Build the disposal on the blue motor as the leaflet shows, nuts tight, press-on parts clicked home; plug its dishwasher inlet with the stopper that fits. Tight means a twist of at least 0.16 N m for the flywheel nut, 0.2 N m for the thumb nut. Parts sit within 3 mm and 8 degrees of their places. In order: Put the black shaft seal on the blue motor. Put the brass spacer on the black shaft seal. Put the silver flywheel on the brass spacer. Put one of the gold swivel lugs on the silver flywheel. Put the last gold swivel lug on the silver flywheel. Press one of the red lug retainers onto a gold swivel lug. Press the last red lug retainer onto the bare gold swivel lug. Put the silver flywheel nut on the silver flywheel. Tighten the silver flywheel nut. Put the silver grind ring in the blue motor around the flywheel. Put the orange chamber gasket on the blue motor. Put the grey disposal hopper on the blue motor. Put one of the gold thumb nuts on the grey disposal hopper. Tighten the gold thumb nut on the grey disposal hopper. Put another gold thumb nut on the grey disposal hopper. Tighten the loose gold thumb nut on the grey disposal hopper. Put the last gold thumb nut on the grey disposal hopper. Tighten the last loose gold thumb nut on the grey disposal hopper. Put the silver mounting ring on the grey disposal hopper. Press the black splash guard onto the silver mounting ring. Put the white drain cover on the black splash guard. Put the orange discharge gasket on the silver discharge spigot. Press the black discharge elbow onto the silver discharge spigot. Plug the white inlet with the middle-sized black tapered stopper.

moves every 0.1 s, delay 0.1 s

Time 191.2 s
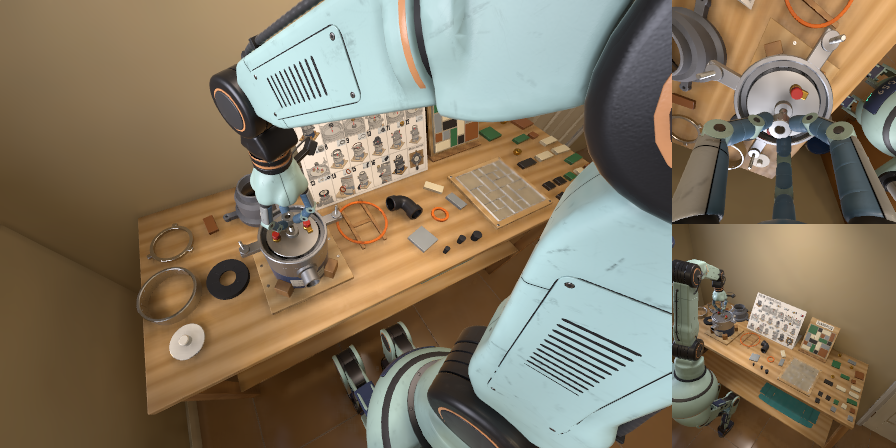C557 R476604323501600501546500411020t500478646i513507644m486508645e536507272

R500500500499500501500
R500502500
R501503500t500512495i491492495m512491493
R501504500
R501505499
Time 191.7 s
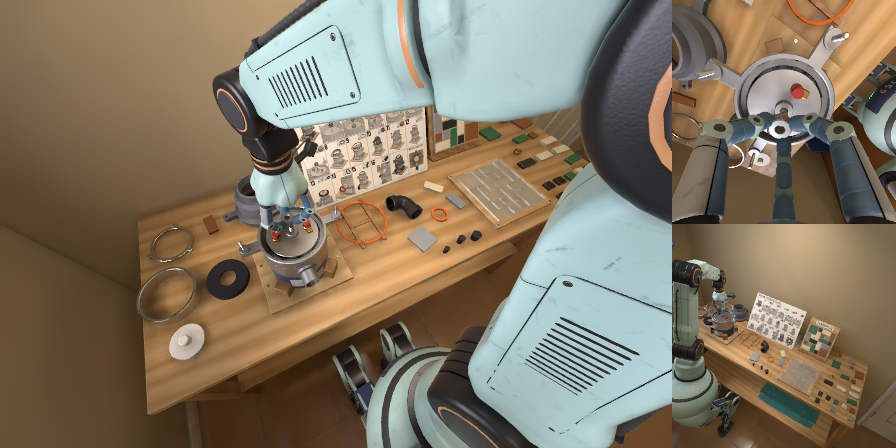C557 R475605323500600500546500411020t500478646i513507644m486508645e535507272

R501505499
R501504499
R501504500
R501505500
R501505500m511490493
